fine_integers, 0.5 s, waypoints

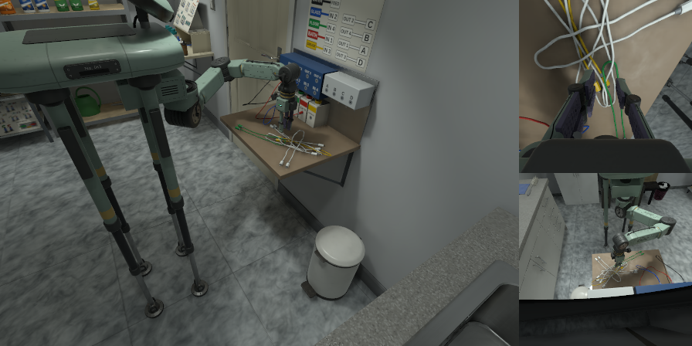R 651 -95 892, 0 0 -100, -97 -26 0, 30. Base. Camera -9 -960 1495, 41 66 -63, 86 -51 2
65114,-9468,89181,-24911,19100,62,3049,0,0,0

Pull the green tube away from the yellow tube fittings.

65631,-9773,88781,-22265,22126,72,3049,-5,26,0
